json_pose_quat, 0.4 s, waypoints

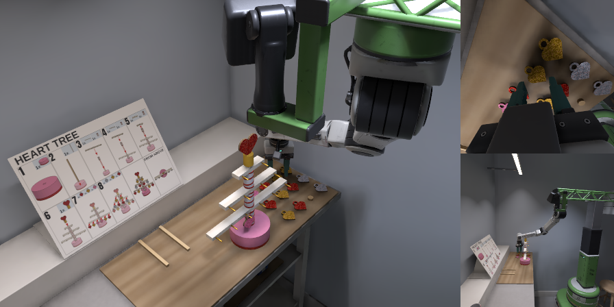R 746 -364 58, 0 0 -100, -80 -60 0, 44. Base. Camera 169 640 962, 50 -64 -58, -81 -59 -4
{"arm": {"position": [0.746, -0.364, 0.058], "rotation": [0.002, -0.895, 0.446, 0.001], "gripper": 0.044}, "base": [0.000, 0.000, 0.000]}

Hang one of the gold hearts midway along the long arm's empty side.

{"arm": {"position": [0.747, -0.364, 0.027], "rotation": [-0.002, -0.896, 0.445, 0.001]}}
